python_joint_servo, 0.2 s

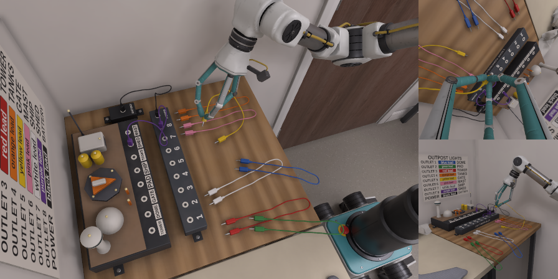R joints 17 37 2 113 50 -98 6, 582 -388 148, 42 21 -89, 88 14 45, 3, tips 0 -9 199, 2 1 197, -9 8 200. Torso joints 423. Base. Camera 756 39 802, -20 -47 -86, -95 32 5
arm.servo_j([0.296, 0.654, 0.035, 1.969, 0.867, -1.707, 0.101])
arm.gripper.move(0.003)
arm.move_thumb(0.000, -0.009, 0.199)
arm.move_index(0.002, 0.001, 0.197)
arm.move_middle(-0.009, 0.008, 0.200)
torso.move(0.423)
base.move(0.000, 0.000, 0.000)

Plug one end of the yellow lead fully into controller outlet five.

arm.servo_j([0.448, 0.730, -0.223, 1.902, 0.833, -1.679, -0.272])
arm.gripper.move(0.004)
arm.move_thumb(0.000, 0.005, 0.194)
arm.move_index(-0.008, -0.005, 0.192)
arm.move_middle(0.008, -0.007, 0.192)
